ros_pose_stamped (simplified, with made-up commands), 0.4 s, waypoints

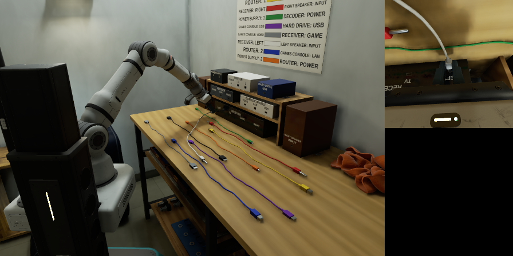R 674 -444 44, 28 -50 -82, 88 48 0, 13. Base. Camera -763 -423 491, 93 6 -36, 5 -100 -3
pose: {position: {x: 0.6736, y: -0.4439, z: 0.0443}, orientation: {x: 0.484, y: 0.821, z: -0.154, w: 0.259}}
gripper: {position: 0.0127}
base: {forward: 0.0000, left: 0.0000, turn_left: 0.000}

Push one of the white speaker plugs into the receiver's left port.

pose: {position: {x: 0.6780, y: -0.4517, z: 0.0443}, orientation: {x: 0.480, y: 0.822, z: -0.154, w: 0.263}}
gripper: {position: 0.0000}
base: {forward: -0.0001, left: 0.0000, turn_left: 0.000}
